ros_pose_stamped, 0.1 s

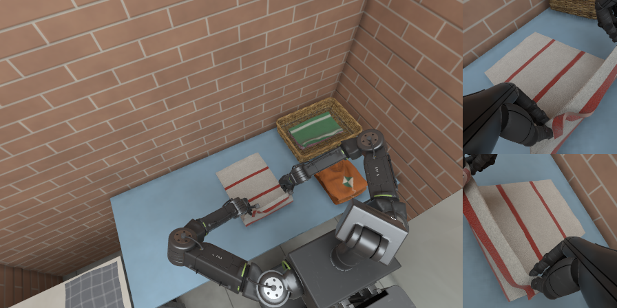R 434 -98 109, -30 -12 -95, 87 37 -32, 0, tips 10 35 104, 18 45 106, 1 44 106, -11 39 103, -24 40 92. L 421 113 102, -37 -20 -91, -92 24 32, 1, tips 13 -28 105, 18 -42 105, 7 -42 106, -11 -41 104, -23 -40 92. Base. Camera 31 290 1328, 50 -16 -85, -41 -91 -7
right_pose: {position: {x: 0.4337, y: -0.0976, z: 0.1092}, orientation: {x: -0.543, y: -0.823, z: 0.135, w: 0.094}}
right_gripper: {position: 0.0000}
right_thumb: {thumb_x: 0.0099, thumb_y: 0.0345, thumb_z: 0.1036}
right_index: {index_x: 0.0183, index_y: 0.0448, index_z: 0.1062}
right_middle: {middle_x: 0.0006, middle_y: 0.0441, middle_z: 0.1064}
right_ring: {ring_x: -0.0106, ring_y: 0.0390, ring_z: 0.1027}
right_little: {little_x: -0.0235, little_y: 0.0399, little_z: 0.0922}
left_pose: {position: {x: 0.4206, y: 0.1133, z: 0.1023}, orientation: {x: 0.616, y: -0.757, z: -0.041, w: 0.211}}
left_gripper: {position: 0.0012}
left_thumb: {thumb_x: 0.0128, thumb_y: -0.0284, thumb_z: 0.1055}
left_index: {index_x: 0.0178, index_y: -0.0422, index_z: 0.1055}
left_middle: {middle_x: 0.0068, middle_y: -0.0421, middle_z: 0.1061}
left_ring: {ring_x: -0.0111, ring_y: -0.0406, ring_z: 0.1037}
left_little: {little_x: -0.0228, little_y: -0.0399, little_z: 0.0917}
base: {forward: 0.0000, left: 0.0000, turn_left: 0.000}

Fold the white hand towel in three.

right_pose: {position: {x: 0.4700, y: -0.0948, z: 0.0912}, orientation: {x: -0.546, y: -0.816, z: 0.155, w: 0.110}}
right_thumb: {thumb_x: 0.0157, thumb_y: 0.0589, thumb_z: 0.0917}
right_index: {index_x: 0.0161, index_y: 0.0277, index_z: 0.0986}
right_middle: {middle_x: 0.0042, middle_y: 0.0342, middle_z: 0.1016}
right_ring: {ring_x: -0.0104, ring_y: 0.0393, ring_z: 0.1024}
left_pose: {position: {x: 0.4549, y: 0.1162, z: 0.0851}, orientation: {x: 0.623, y: -0.749, z: -0.070, w: 0.216}}
left_gripper: {position: 0.0000}
left_thumb: {thumb_x: 0.0165, thumb_y: -0.0593, thumb_z: 0.0913}
left_index: {index_x: 0.0158, index_y: -0.0254, index_z: 0.0972}
left_middle: {middle_x: 0.0041, middle_y: -0.0329, middle_z: 0.1012}
left_ring: {ring_x: -0.0104, ring_y: -0.0386, ring_z: 0.1024}
left_little: {little_x: -0.0227, little_y: -0.0406, little_z: 0.0916}
base: {forward: 0.0000, left: -0.0001, turn_left: 0.000}
